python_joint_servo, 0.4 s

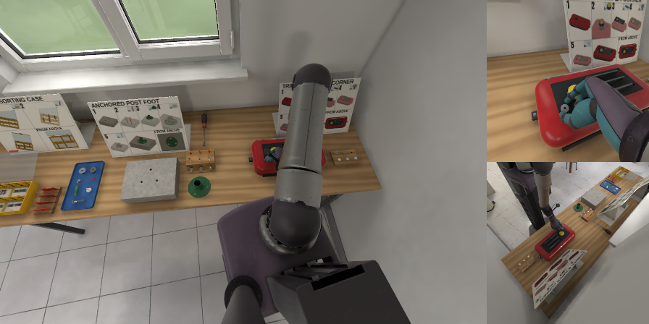R joints 28 76 -2 121 -14 -64 43, 435 -124 87, 40 35 -85, 66 -75 0, 10, tips 15 28 124, 15 64 125, 6 44 71, -10 41 63, -21 39 56. Torso joints 848. Base. Camera 4 134 955, 45 -13 -88, -28 -96 0
arm.servo_j([0.486, 1.323, -0.033, 2.110, -0.239, -1.118, 0.756])
arm.gripper.move(0.010)
arm.move_thumb(0.015, 0.028, 0.124)
arm.move_index(0.015, 0.064, 0.125)
arm.move_middle(0.006, 0.044, 0.071)
arm.move_ring(-0.010, 0.041, 0.063)
arm.move_little(-0.021, 0.039, 0.056)
torso.move(0.848)
base.move(0.000, 0.000, 0.000)

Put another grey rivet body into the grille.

arm.servo_j([0.485, 1.306, -0.032, 2.123, -0.235, -1.114, 0.757])
arm.gripper.move(0.015)
arm.move_thumb(0.015, 0.026, 0.124)
arm.move_index(0.014, 0.068, 0.125)
arm.move_middle(0.006, 0.044, 0.073)
arm.move_ring(-0.010, 0.041, 0.065)
arm.move_little(-0.021, 0.039, 0.059)
